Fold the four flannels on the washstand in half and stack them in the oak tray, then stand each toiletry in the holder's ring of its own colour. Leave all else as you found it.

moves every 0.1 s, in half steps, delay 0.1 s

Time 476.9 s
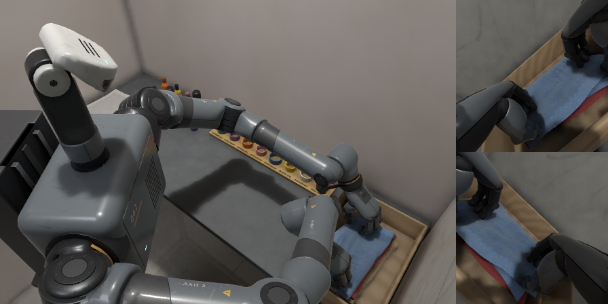C547 R561722351501600499583499445027t517525624i526569625m506569625r485569621e512633292 L586723385501600500428501569028t517476623i526431624m506431624r485431621e493670449

hold
R500502500 L500502500
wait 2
R500502500m500500499 L500502500
Li500500501
hold
R498502499t500499499m500501500 L500502500
hold
R500502500 L500504500i500499500
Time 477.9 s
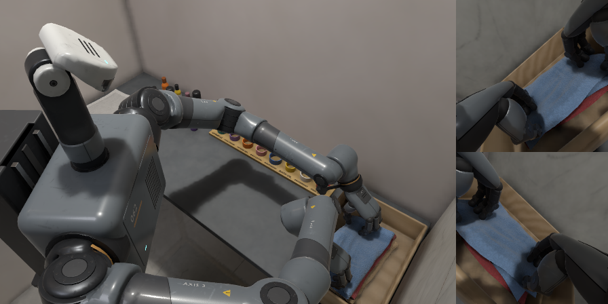C547 R560723351501600499583499445028t517525623i526569625m506569624r485569621e512634291 L586723385501600500428501569028t517476623i525431625m506431624r485431621e493670449

Rt500499500m500500501
R500502500
Rt500499501
Lm500500501
R500502500
hold
Rt500505500i500498500m500499500r500496500 L501500498t500498500i500502500m500501500r500504500
R501502498t501517496i499491498m500495499r501494500 Lt501491499i500506499m500503499r501507500
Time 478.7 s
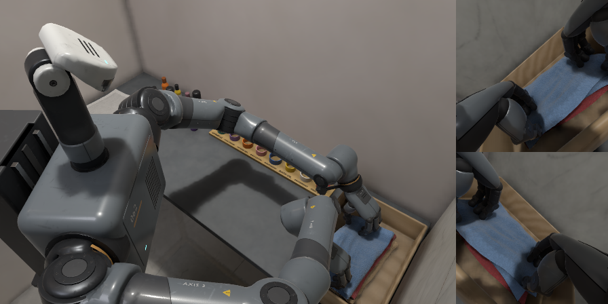C547 R560723351501600499583499445028t517524624i525569625m506569625r486568621e512634292 L586724385501600500428501569028t517475623i525431625m506431625r485431621e493670449

R503502497t503530490i499483495m500491497 L503502497t500496500i500504500m500504500r500503500
Rt505538482i498478491m500487495r500496500 Lt501489497i499507498m500505498r500505500
R503502500t504529485i499482493m500488496r500496500 L501500498t502476491i499515495m500509497r500504500
R503500500t503524487 L501500498t504463482i498522491m500512495r500505500
R503500500t503525486i499483493m500489496r500497500 Lm500510496
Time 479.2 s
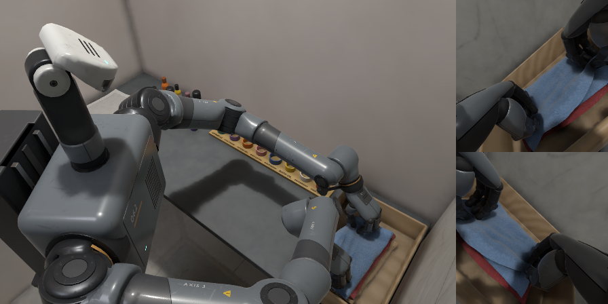C547 R561723351501600499583499445002t519543619i525559622m506563623r486560621e512634292 L587724384501600500428501569000t517456619i525442622m506442622r486440621e494670448

R503500497t503526486i498482493m500488496r500497500 L503502497t504476487i499518493m500508498r500503500
R503502497t503527485i498481492r500497500 Lt504476487r500503500
R504502498i498480492m500487496 L504500498t504475486i498520492m500509497r500503500
Rt504528484i498479491m500487495r500497500 L504500498t505473485i498521491m500510497r500504500
R503500497m500487495 Lm500510496
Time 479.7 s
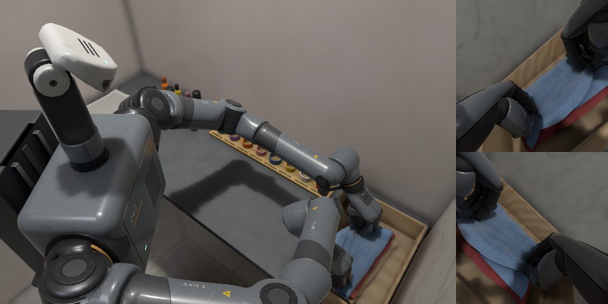C547 R562723350501600499583499444001t519543620i525559623m506561624r487557621e512634291 L587724384501600500428501569000t517455619i524442624m506443623r487444621e494670447

Rt504529483i498478491m500487494r500498500 L503502497t505472484i498522490m500511496r500503500
R504502498 Lt505471483i498523489r500503500
R504502498t504530483r500499500 Lm500511495
Rt504531483i498478490m500487495r500499500 L501502498t505470483i498523489m500511495r500502500
hold
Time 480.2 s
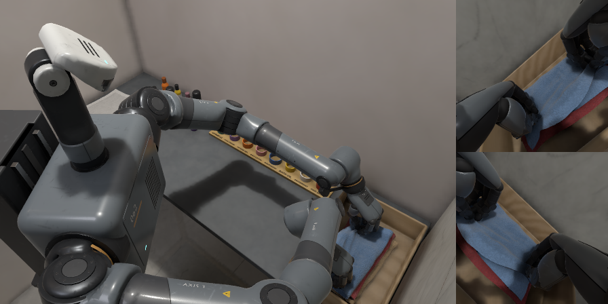C547 R562723350501600499583499445000t519542621i525558624m506560625r487554621e512634291 L588724383501600500428501569000t517455620i524443624m506444624r487448621e495670447

Rt504531482m500486494r500499500 Lm500512495
Rt504532482i498477490r500498500 Lt505470482i498524489r500501500
Ri498476489 Lr500502500
Lt505469481i498525488m500513494
Rt504533481m500485494
Rr500499500
Rm500485493 Lt505468481i498525488
Ri498475489m500485493
L500500500r500501499
R500498500i498475488r500499500 L500498500m500513494
R500496500t504534480i498475488m500485493 L500496500t506467480i498525487r500501500
R500492500 L501492498r500501500
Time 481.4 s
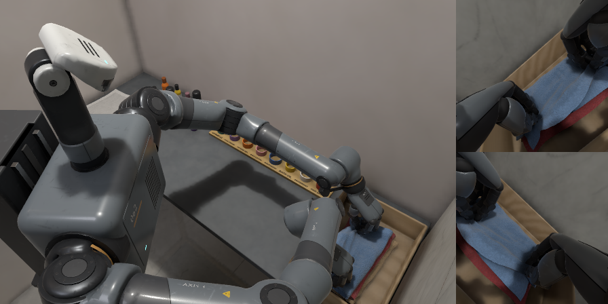C547 R562722350501600499583499445000t519542621i524558625m506559625r487552621e512633291 L588723383501600500428500569000t517456621i524443625m506445625r487450621e495670447

R501490498 L501490498
R501490498 L500490500i498526487
R502490501m500485493 L500488500500498500500
R502488501 L500488500m500514493
R500488500 L500490500
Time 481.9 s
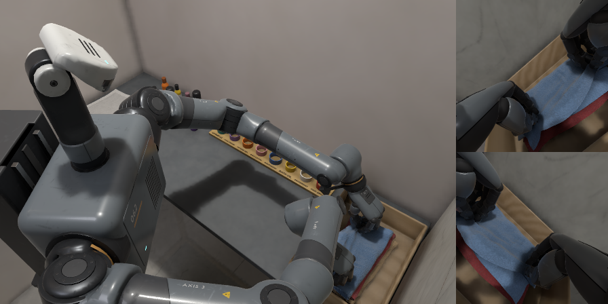C547 R562720350501600499583499445000t519542621i524558625m506559625r487551621e512632290 L588721383501600500427500569000t517456621i524444625m506445625r487451621e495669448

R500488500 L500490500
R499490502t504535480 L500490500
R499494502 L500492500
R500496500i498474488r500499500 L500494500
Rm500484492
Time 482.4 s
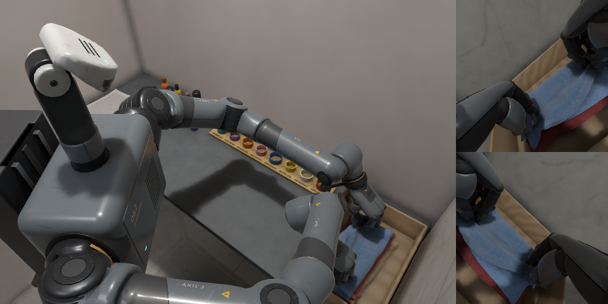C547 R562717350501600499583499445000t519542622i525559625m506559626r487551621e512631290 L588718383500600500427500569000t517456621i524444625m506445625r487451621e495668448

Rt504535479
Ri498473487
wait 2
R500498500 L501498498
R500494500 L504496498498502499500
R501492498502502501500 L505494497498504499500
R503492500500504500500 L505492497500504500500
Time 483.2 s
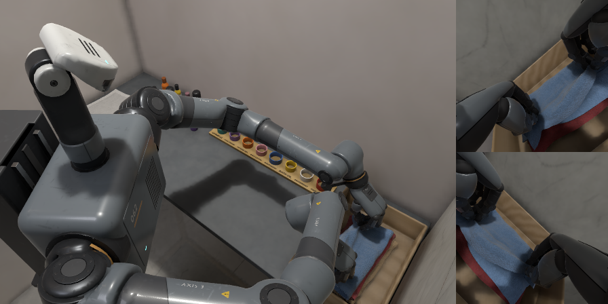C547 R563716350500600500583500444000t519542622i524558625m506559626r487550621e512630290 L589717383501600499428501570000t517456621i524444625m506445625r487451621e496668448

R503492500500504500500 L507492495500504500500
R503492503500504500500 L507492495500506500500
R504490501500506500500 L508490497500506500500
R503490503500506500500 L510490495500506500500
R502492501500506500500 L510492495500506500500
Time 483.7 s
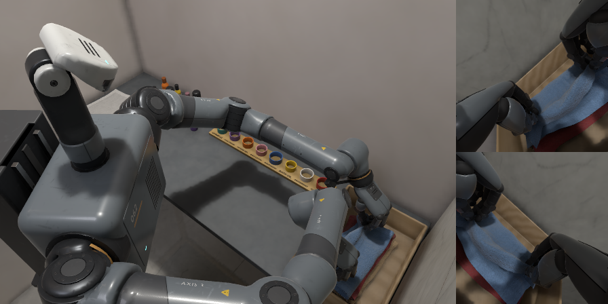C547 R564714350500600500580499440000t519542622i524558625m506559626r487550621e512629291 L591715381501600499432501573000t517456621i524444625m506445625r487451621e498666446

R502494501500506500500 L508494497500508500500
R503496503500506500500 L508496497500508500500
R502498504500506500500 L508498497500506500500
R500500506500508500500 L507500498500506500500
R500500506500508500500 L508500499500508500500
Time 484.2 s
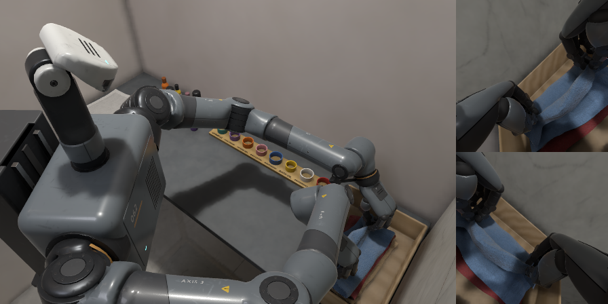C547 R564713351500600500576499435000t518542622i524558625m506559626r487550621e512630293 L593714381501600499437501578000t517456621i524444625m506445625r487451621e501665443

R499500507500508500500 L510498498500508500500
R499500507500508500500 L508500497500508500500
R500502506500508500500 L507502498500508500500
R500502506500506500500 L507500501500506500500
R500500506500506500500 L506500500500506500500
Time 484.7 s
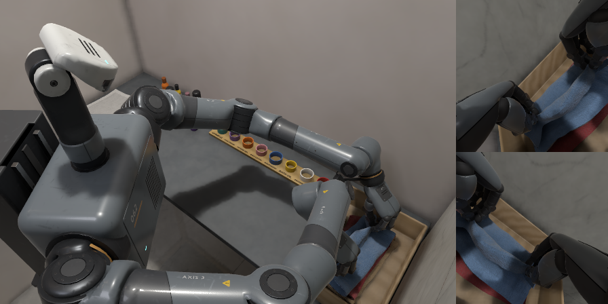C547 R564713353500600500571499430000t518542622i524558625m506559626r487550621e513631296 L595714380501600499442501582000t518456621i524444625m506445625r487451621e503664441

R500500503 L503502500
R499504502 L501504498
R499506502 L500506500
R499508502 L499508502
R496512502 L496512505
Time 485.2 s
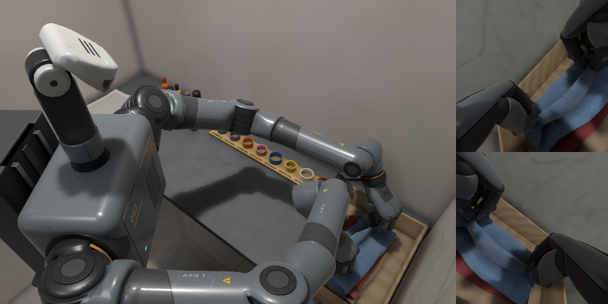C547 R564715354500600500570500429000t518542622i524558625m506559626r487550621e513632297 L596716380501600499444501583000t518456621i524444625m506445625r487451621e503664440

R495514503 L495514503
R495514503 L495516503
R495516503 L495516503
R495516503 L495514503
R495512503 L495512503
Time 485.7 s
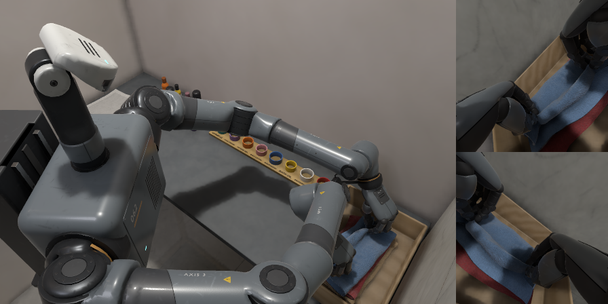C547 R563719354500600499570499429000t518542622i524558625m506559626r487550621e513634299 L595720381501600499444501583000t518456621i524444625m506445625r487451621e502666440

R495510503 L496510505
R496508502 L497508503
R497504500 L499506502
hold
hold
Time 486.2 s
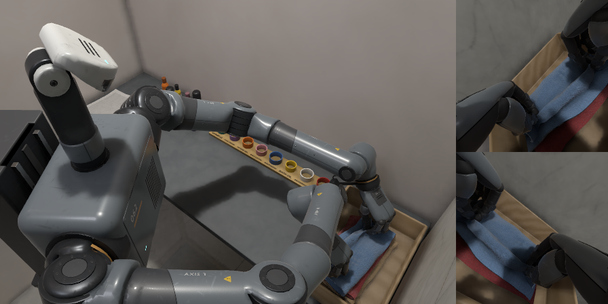C547 R562720355500600499570499429000t518542622i524558625m506559626r487550621e513635299 L594722382501600499444501583000t518456621i524444625m506445625r487451621e501666440

R500500500
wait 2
R500498500502500501500 L500498500
R501494498503500503500 L500494500502500501500
R501492498503500503500 L500492500503500503500
R500490500505500504500 L498492499505500504500
R500490500506500505500 L498490499506500505500
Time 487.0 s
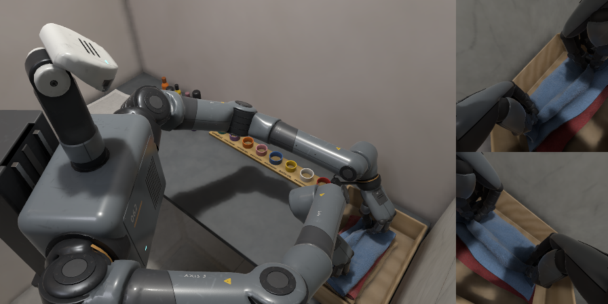C547 R562719355498600502570503429000t518542622i524558625m506559626r487550621e513635298 L594720382499600501443498582000t518456621i524444625m506445625r487451621e502665440

R501488498506500505500 L501488498506500505500
R500488497506500505500 L501486498508500506500
R501488498508500506500 L501488498508500506500
R501490498509500508500 L501488498508500506500
R501490498509502508500 L500490497509500508500
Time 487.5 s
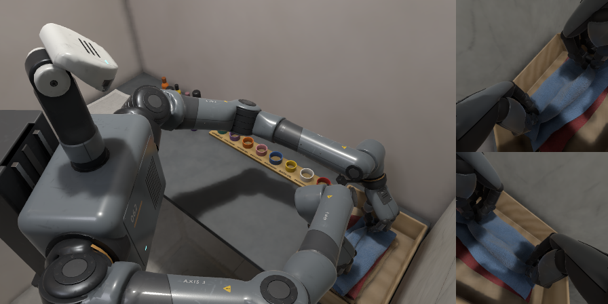C547 R562716355492599509570512430000t518542622i524558625m506559626r487550621e512634293 L594717382493599508444489582000t517456621i524444625m506445625r487451621e505662437

R501492498508500506500 L500490497509502508500
R503492497508500506500 L501492498508502506500
R501494498509500508500 L501492498508500506500
R500496500509500508500 L500494500509500508500r500501500
R500496497508500506500 L501494498509500508500
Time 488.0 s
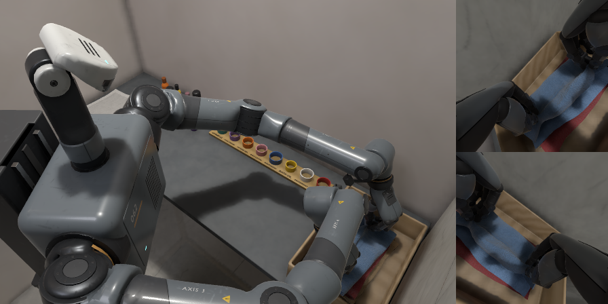C547 R562714355486598517569522431000t518542622i524558625m506559625r487550621e512634290 L594715382486598516445479581000t517456621i524444625m506445625r487451621e509659433

R501496498508502506500 L500496500509500508500
R500498500509500508500 L500496500508500506500
R501498498509500508500 L501498498508500506500
R501498498509500508500 L501498498510500506500
R501500498508500506500 L501500498510500506500
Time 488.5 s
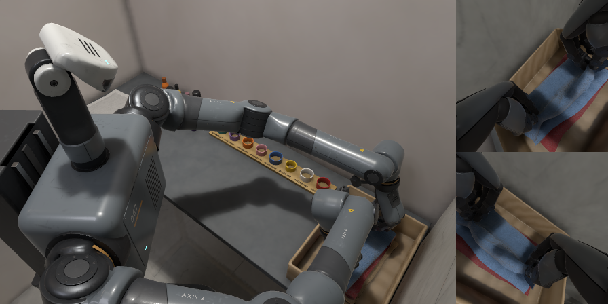C547 R562713355479595524567532433000t518542622i524558625m506558625r487550621e511635287 L594714382480595524447469579000t517456621i524444625m506445625r487452621e512656427

R498500499508500506500 L501500498508502506500
R500500500509500508500 L500500500508502506500
R501500498509500508500 L498500499509500508500
R500502500509502508500 L500500500509500508500
R497504503509502508500 L497502500509500508500
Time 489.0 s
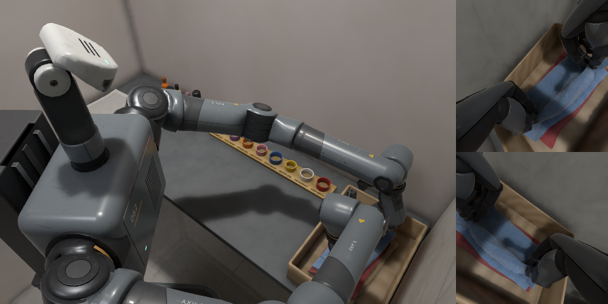C547 R562713355473591532564541435000t518542622i524558625m506558625r487550621e510637284 L594714382473591531450459576000t517456621i524444625m506446625r487452621e515653420

R493506505509500508500 L493506505509500508500
R492510506509500508500 L494510508509500508500
R493512505508500506500 L495512506508500506500
R497514503505500504500 L496514502505500504500
R501516498 L500516497
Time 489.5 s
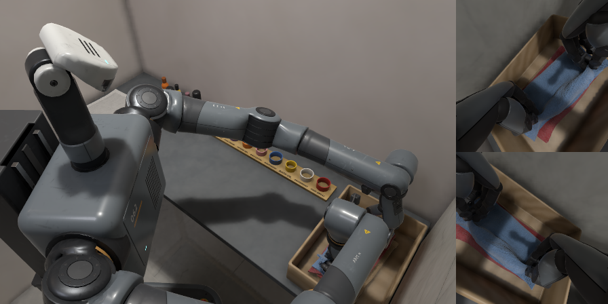C547 R561716356468587538561550438000t518542622i524558625m506558625r487550621e510641283 L592717384468587537452451573000t517456621i524444625m506446625r487452621e516652414

R502518494 L505518494
R505516491 L506516492
R506512492 L506512490
R505508494 L505508491
R504506495 L505504494
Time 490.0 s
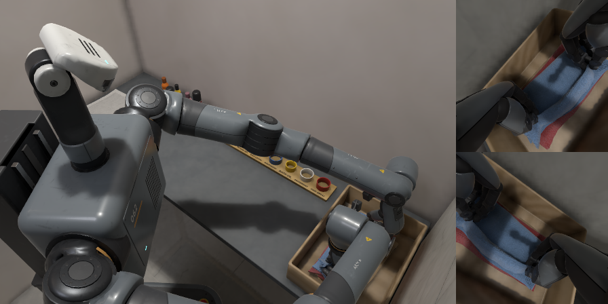C547 R562720355468587538561550438000t518542622i524558625m506558625r487550621e510642284 L594721382468587538452451573000t517456621i524444625m506446625r487452621e516651405

R504504495 L503504497
hold
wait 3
Rt504532482i498477489m500486494 Lt505470483i498523489m500511494r500499500
R499498502t501517493i499487495m500492497r500504500 L499498502502500501500t502485494i499513495m500505497r500495500
R497496503t499498500i500499499m500500499r499508500 L497496503t500505501i500499499m500496499r499492500
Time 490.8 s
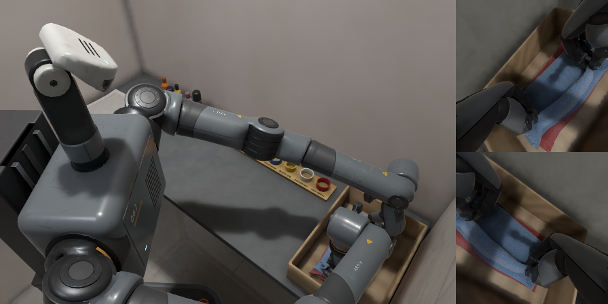C547 R563720354468587538561550438000t518541622i524558625m506558625r487550621e509643284 L594721381468587538452451573000t517456621i524444625m506446625r487451621e516650402

R496494505t499494501i500501499 L496494505t499508502i500499500m500497500r499492500
R496494505t499488501i501506499m500505499r499509500 L496494507t499515502i501493499m500491500r499491500
R496494505t499492501i500503500m500503500r500504500 L498494506t499510502i500496500m500496501r500495500
R496494505t499491500i501507500m500507500r499507500 L496496505t500509501i501492500m500493500r499492500
R495494503t500497500i500503500m500503500r500504500 L495496503t500502500i500497500m500498500r500496500
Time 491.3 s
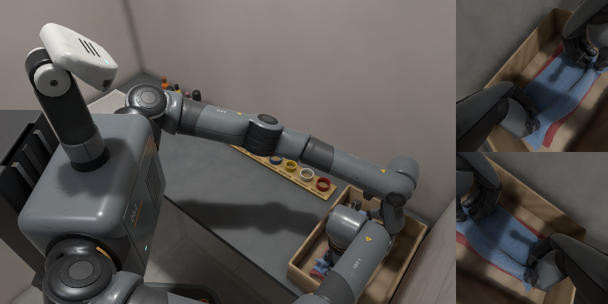C547 R562719355468587538561550438014t517531623i525562624m506561624r486561621e510642283 L594720383468587538452450573014t516469624i525439624m506438625r486440621e516651408

R495494503t500495500i501506500m500506500r499507500 L496494505t500505500i501494500m500494500r499493500
R496494505 L496494505t500504500
L497496503
R497496503t500499500 L497496503
R499494502500498500500 L499494502
